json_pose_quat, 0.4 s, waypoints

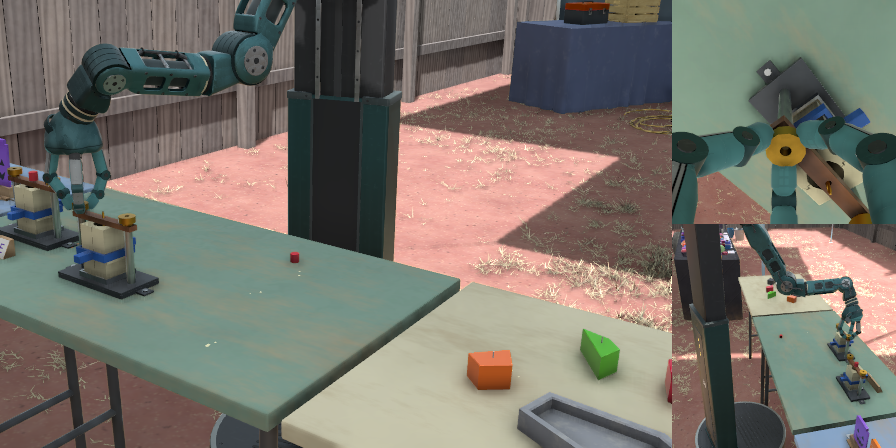R 464 -284 130, 0 0 -100, -10 99 0, 20, tips 0 -17 151, 16 9 152, -16 9 151. Base. Camera 1579 560 555, -90 -30 -32, -33 95 2
{"arm": {"position": [0.464, -0.284, 0.130], "rotation": [0.000, 0.050, -0.999, -0.001], "gripper": 0.020, "thumb": [0.000, -0.017, 0.151], "index": [0.016, 0.009, 0.152], "middle": [-0.016, 0.009, 0.151]}, "base": [0.000, 0.000, 0.000]}

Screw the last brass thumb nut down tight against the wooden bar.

{"arm": {"position": [0.464, -0.283, 0.131], "rotation": [0.000, -0.294, -0.956, -0.002], "gripper": 0.023, "thumb": [0.000, 0.013, 0.131], "index": [-0.023, -0.014, 0.118], "middle": [0.019, -0.010, 0.122]}}
